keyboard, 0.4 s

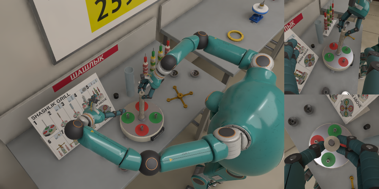R 4 1046 784, -50 86 -11, -27 -3 96, 17, tips 0 -18 145, 12 17 146, -12 15 145. L -148 927 636, 40 47 79, 89 0 -45, 126, tips 0 75 145, 12 -74 147, -12 -74 147. Base. Camera 1334, 0 80 60, 100 0 0

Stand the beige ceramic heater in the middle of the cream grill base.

R> z2 thumb 0 -21 9 index 0 19 7 middle 0 14 4
